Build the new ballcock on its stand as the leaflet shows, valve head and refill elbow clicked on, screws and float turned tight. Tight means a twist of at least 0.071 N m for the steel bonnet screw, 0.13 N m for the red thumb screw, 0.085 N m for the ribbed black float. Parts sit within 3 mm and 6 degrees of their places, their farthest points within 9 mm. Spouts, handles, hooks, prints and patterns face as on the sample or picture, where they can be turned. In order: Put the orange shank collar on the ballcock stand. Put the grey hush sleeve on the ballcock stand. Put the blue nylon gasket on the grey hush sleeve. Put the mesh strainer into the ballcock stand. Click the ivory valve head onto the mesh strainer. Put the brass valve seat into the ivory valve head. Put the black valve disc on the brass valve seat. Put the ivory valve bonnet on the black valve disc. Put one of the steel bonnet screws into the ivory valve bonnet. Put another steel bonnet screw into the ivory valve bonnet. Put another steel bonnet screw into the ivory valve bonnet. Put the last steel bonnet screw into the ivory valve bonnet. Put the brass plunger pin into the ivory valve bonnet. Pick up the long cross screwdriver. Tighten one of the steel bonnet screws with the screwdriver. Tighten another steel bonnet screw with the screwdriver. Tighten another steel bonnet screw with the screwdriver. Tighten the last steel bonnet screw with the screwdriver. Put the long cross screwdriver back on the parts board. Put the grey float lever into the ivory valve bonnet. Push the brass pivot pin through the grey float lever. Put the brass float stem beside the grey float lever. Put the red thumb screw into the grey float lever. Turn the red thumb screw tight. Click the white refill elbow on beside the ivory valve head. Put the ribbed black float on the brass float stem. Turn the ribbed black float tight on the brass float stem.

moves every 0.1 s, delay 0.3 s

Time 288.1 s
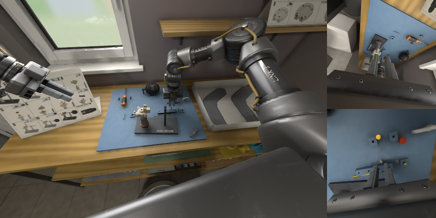C549 R515630373500600501599500513016e565532350 L417568327554583516472500596018e358517256 E484550

R499507500
R500503500
hold
hold
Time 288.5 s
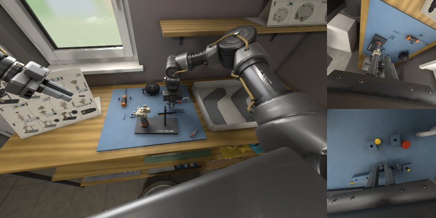C549 R515635374500600500599500512016e564535351 L417568327554583516472500596018e358517255 E484550

hold
R500500500500500500484
hold
hold
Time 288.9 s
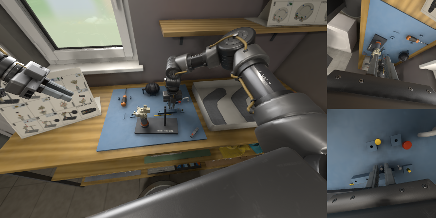C549 R515636374500600500599500512016e564536351 L417568327554583516472500596018e358517256 E484550

hold
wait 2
R500489499
R498479498e501483497
R491472494500501500500e497479496
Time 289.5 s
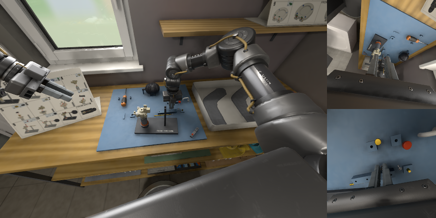C549 R515636374500600500599500512007e564536351 L417568327554583516472500596018e358517256 E484550

R483472487500502500500e491480496
R474470480500503500500
R468469475500503500500
R465469473499503500500
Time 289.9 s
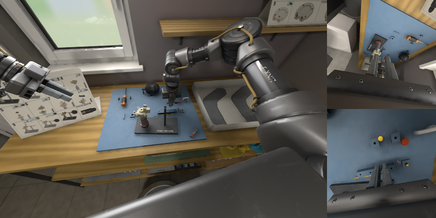C549 R513627372500600500599500511007e563531350 L417568327554583516472500596018e357517256 E484550

R465469473499504500500
R465469472499504500500
R465469472500503501500
R466470473500503501500
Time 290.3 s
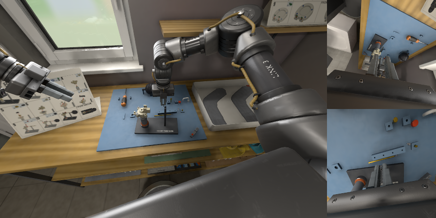C549 R498614361500600500600500506007e554521347 L417569327554583516472500596018e358517256 E484550

R469473475499503500500
R477484482499503500500
R486495489e487495494
R494501496
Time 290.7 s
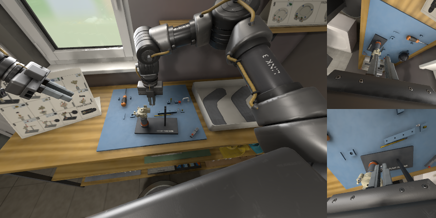C549 R486603351499600500600501502007e546516344 L417569327554583516472500596018e358517256 E484550

R498501499
hold
hold
hold
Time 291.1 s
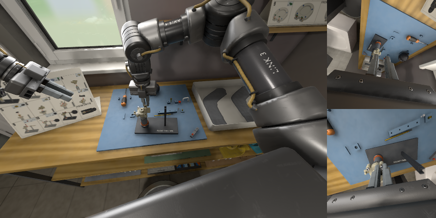C549 R480600347499600499600501500007e540513341 L417568327554583516472500596018e358517255 E484550

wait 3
R500499500
R500498500499500500500
R500499500495500500500
R501500501490500500500
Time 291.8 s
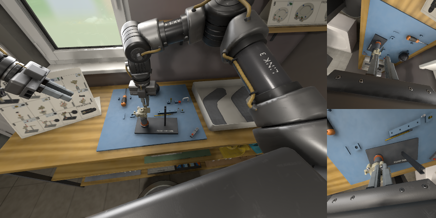C549 R480600347499600499600501500007e540513341 L417568327554583516472500596018e358517256 E484550

R502502502492500500500
R501504501
R501505500
R500505499
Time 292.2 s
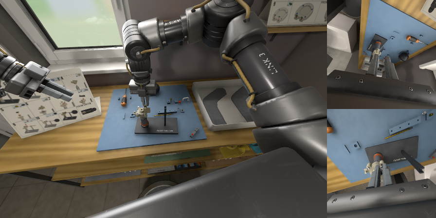C549 R480599347499600492600501500007e540514342 L417568327554583516472500596018e358517256 E484550

R500506499
R500507500
R500505500
hold
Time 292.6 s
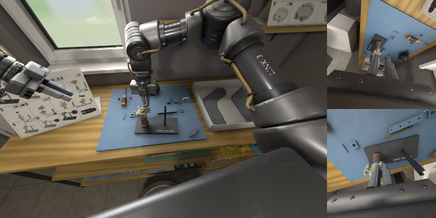C549 R481602347499599489600501500007e540516342 L417568327554583516472500596018e358517256 E484550

R500501500499500500500
hold
hold
R500500500500500500510
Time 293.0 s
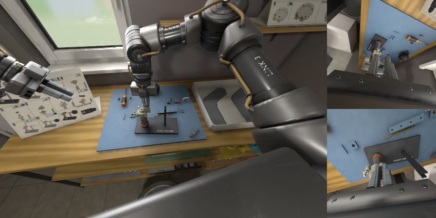C549 R481603347499599490600501500007e540517343 L417568327554583516472500596018e358517256 E484550

R500500500500500500505
hold
hold
hold
hold
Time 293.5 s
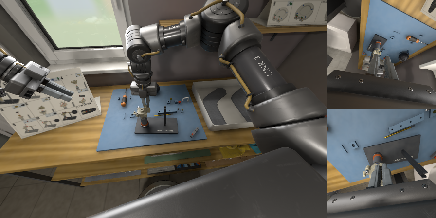C549 R481603347499599489600501500007e540517343 L417568327554583516472500596018e358517256 E484550

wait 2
R501493499500500500503
R501485499
R500478500e500480492
R501477501500501500500e500475489
R509485504501506499500
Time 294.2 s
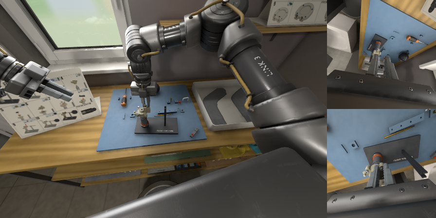C549 R481602347499599489600501500012e540516342 L417568327554583516472500596018e358517255 E484550

R518497509501512498500
R525508514501516498500
R528514516501518498500
R528517515502519498500
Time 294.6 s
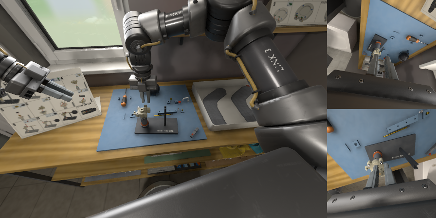C549 R483594348500599490600500494015e543509340 L417568327554583516472500596018e358517256 E484550

R527517514502520498500
R526518513502520498500
R526519514502519499500
R526520514502519499500
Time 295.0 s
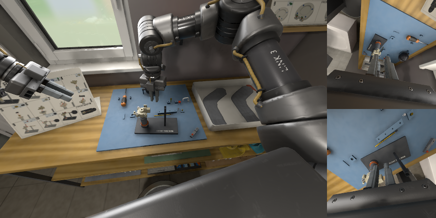C549 R492599353500600491596498472015e550512343 L417568327554583516472500596018e357517255 E484550

R526520514502519499500
R525521513502519499500
R524522513502519499500e518513504
R524523512502519499500
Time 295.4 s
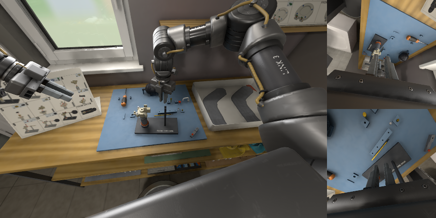C549 R503607359499600494584497446015e560519347 L417568327554583516472500596018e358517256 E484550

R523522513502519499500
R524524513502520499500
R523523512502519499500
R520521510502517500500
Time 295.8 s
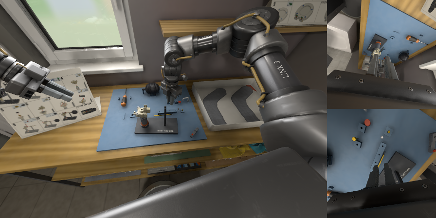C549 R513616365499600497566498425015e568525349 L417568327554583516472500596018e358517256 E484550

R516516508501513500500
R510510505501508500500
hold
hold
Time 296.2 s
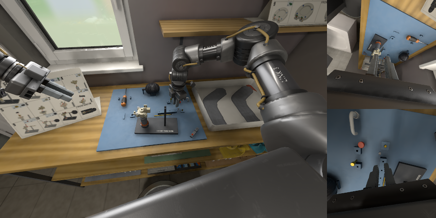C549 R522626370500600499544499410015e574532350 L417568327554583516472500596018e357517255 E484550

hold
hold
hold
R503507501
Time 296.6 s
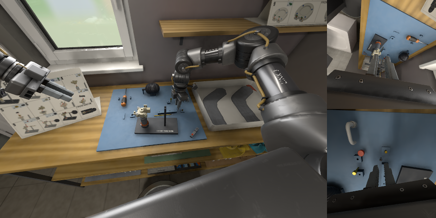C549 R525628371500600500537500407015e577534350 L417568327554583516472500596018e358517256 E484550

R505514502
R505516501
R503514501
R502511500
R500508500
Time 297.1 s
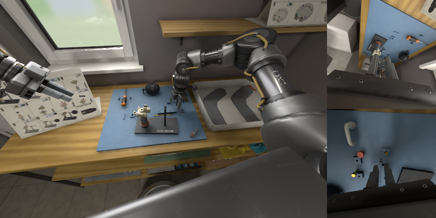C549 R526631372500600500538500407015e577536350 L417568327554583516472500596018e358517256 E484550

hold
hold
R500500500
hold
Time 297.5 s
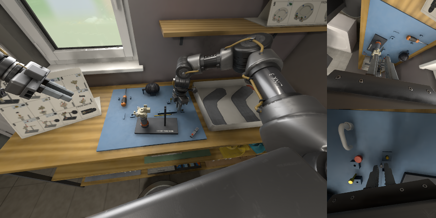C549 R527636372500600500538500407015e577539350 L417568327554583516472500596018e358517256 E484550

hold
R500500500500500500485
hold
hold
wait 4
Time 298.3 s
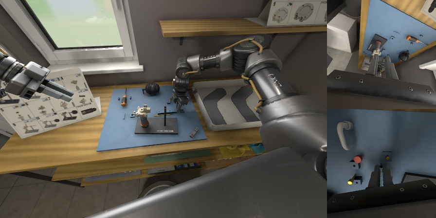C549 R526636372500600500538500407008e577540351 L417568327554583516472500596018e358517256 E484550

hold
R501489499
R500478499500499500500e500484498
R495470496500495500500e498478497
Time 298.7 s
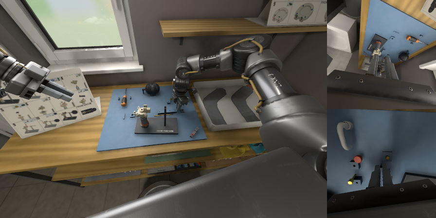C549 R526636372500600500538500407008e577540351 L417568327554583516472500596018e358517256 E484550

R489468491500489500500e496475496
R483466487499484500500
R479466484499482500500
R476468481499480500500
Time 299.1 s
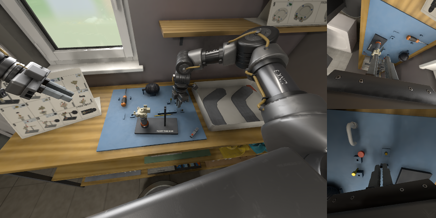C549 R525627371500600500542500409008e577534350 L417569327554583516472500596018e357517256 E484550

R475470480500480500500
R474471479500480501500
R474472478500480501500
R473473478499480500500
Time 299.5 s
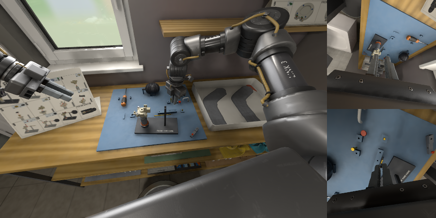C549 R517613364500600500565500424008e573524348 L417568327554583516472500596018e358517256 E484550

R472474477499480500500
R471476477500480501500e476479491
R470477477500480501500
R470479476499480501500
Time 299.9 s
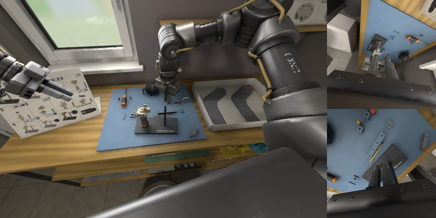C549 R505602355499600499584500445008e565515346 L417568327554583516472500596018e357517256 E484550

R469480475499480501500
R468484475500480501500
R469489475500480500500
R475499480500485500500
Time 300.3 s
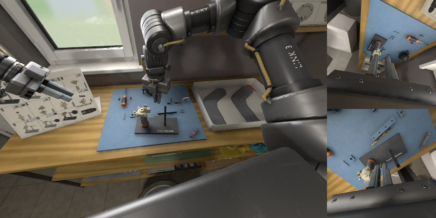C549 R493593345499600499596501471008e555508342 L417568327554583516472500596018e358517256 E484550

R482508486500490501500
R492514493500495501500
R498514498
R501514500
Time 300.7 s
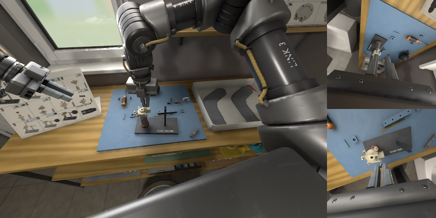C549 R482590336499600499600501496008e544504338 L417568327554583516472500596018e358517256 E484550

R501513500e498506502
R500513500
R500513500
hold
